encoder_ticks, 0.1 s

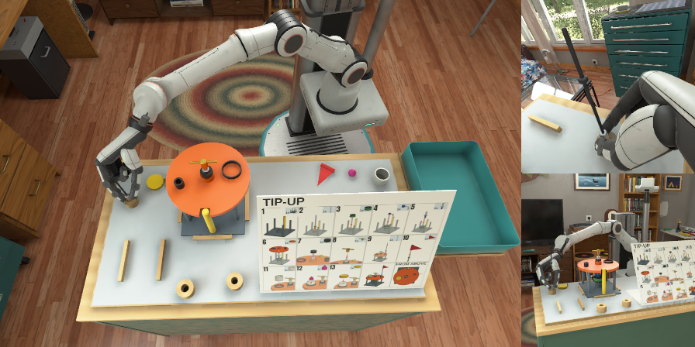R joints 75 43 60 36 39 -8, 446 -789 58, 70 1 -71, 0 -100 -1, 0, tips 22 51 175, 23 81 177, 9 62 97, -14 57 86, -30 57 78. Torso joints 316. Camera 920 -484 892, -48 9 -87, 20 98 -1
2900,2538,2730,2455,2492,1954,0,22,51,175,23,81,177,9,62,97,-14,57,86,-30,57,78,316

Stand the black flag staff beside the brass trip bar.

2900,2539,2730,2455,2492,1954,0,23,65,171,25,68,173,9,62,93,-14,58,82,-30,58,75,315
